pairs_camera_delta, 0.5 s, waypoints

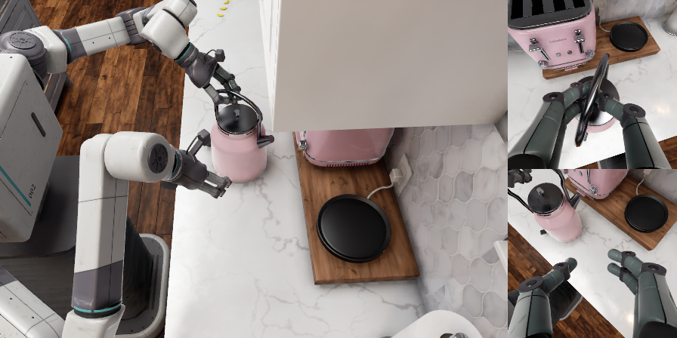R -91 14 796, 37 14 92, 73 57 -38, 44, tips 0 -31 145, 12 30 147, -12 30 147. L -53 -184 978, 66 53 53, -24 82 -52, 0, tips 0 5 144, 12 -3 146, -12 -3 146. Camera 969, 0 -57 -82

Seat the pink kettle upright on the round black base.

R: grip=-1 thumb thumb_x=+0 thumb_y=+0 thumb_z=+0 index index_x=+0 index_y=+0 index_z=+0 middle middle_x=+0 middle_y=+0 middle_z=+0 | L: position x=+0 y=-4 z=-5 rotation rx=+0.1 ry=+0.0 rz=+0.0 thumb thumb_x=+0 thumb_y=+1 thumb_z=+0 index index_x=+0 index_y=+0 index_z=+0 middle middle_x=+0 middle_y=+0 middle_z=+0
